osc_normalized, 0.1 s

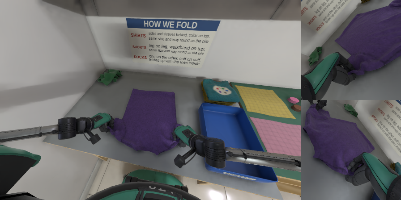R 318 -87 16, 3 1 -100, 86 51 3, 16, tips 14 28 126, 21 59 126, 4 59 125, -12 54 122, -28 56 109. L 335 275 15, 3 -1 -100, -94 34 -3, 5, tips 15 -33 124, 21 -52 126, 4 -53 125, -13 -53 122, -27 -57 109. Base. Head 9 43. Camera 127 12 529, 65 11 -76, 15 -99 -2

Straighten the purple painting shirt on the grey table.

[0.000, 0.000, 0.000, 0.000, 0.000, 0.000, 0.94, -0.002, 0.013, -0.002, -0.001, -0.011, 0.001, 0.000, -0.011, -0.001, 0.000, -0.010, 0.000, -0.001, -0.008, 0.001, 0.000, 0.000, 0.000, 0.000, 0.000, 0.000, 1.00, 0.001, -0.009, 0.001, 0.000, 0.000, 0.000, 0.000, 0.010, 0.000, 0.000, 0.012, 0.000, 0.000, 0.013, 0.000, 0.000, 0.000, 0.000, 0.000, 0.000]
